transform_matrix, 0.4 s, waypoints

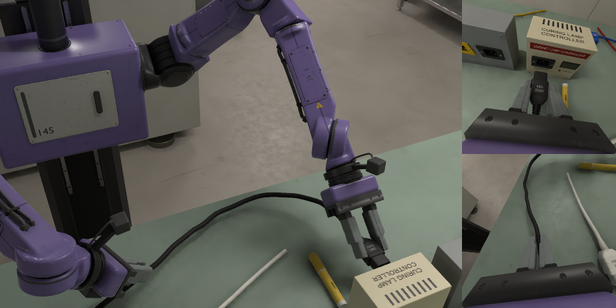R 543 46 58, -30 63 -72, 90 43 0, 9. L 650 440 69, 78 3 -63, 3 -100 0, 33. Camera 1137 -20 777, -73 29 -62, 37 93 0
right matrix: -0.309 0.902 -0.302 0.543 0.650 0.432 0.625 0.046 0.694 -0.003 -0.719 0.058; gripper: 0.009
left matrix: 0.631 0.031 0.775 0.650 0.017 -1.000 0.026 0.440 0.776 -0.003 -0.631 0.069; gripper: 0.033

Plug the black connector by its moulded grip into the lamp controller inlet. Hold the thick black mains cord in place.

right matrix: -0.303 0.906 -0.297 0.543 0.653 0.424 0.628 0.045 0.695 -0.004 -0.719 0.059; gripper: 0.000
left matrix: 0.634 0.024 0.773 0.653 0.013 -1.000 0.020 0.437 0.773 -0.002 -0.634 0.069; gripper: 0.023
